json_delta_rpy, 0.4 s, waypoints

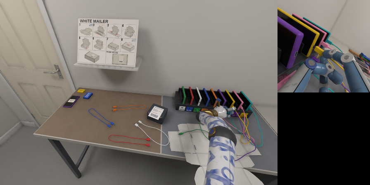R 760 -378 108, 42 -91 3, -91 -42 -5, 11, tips 0 27 99, 7 2 144, -5 3 144. Base. Camera 26 166 721, 79 13 -60, 17 -99 0

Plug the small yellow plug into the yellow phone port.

{"arm": {"position": {"x": 4.1, "y": -2.1, "z": -1.4}, "rotation": {"roll": -0.1, "pitch": 0.5, "yaw": -0.4}, "grip": 0.07, "thumb": {"thumb_x": 0.0, "thumb_y": 1.0, "thumb_z": 1.2}, "index": {"index_x": -12.7, "index_y": -1.8, "index_z": -7.1}, "middle": {"middle_x": 11.2, "middle_y": -0.2, "middle_z": -6.1}}, "base": {"forward": 0.5, "left": 0.5, "turn_left": 0.0}}
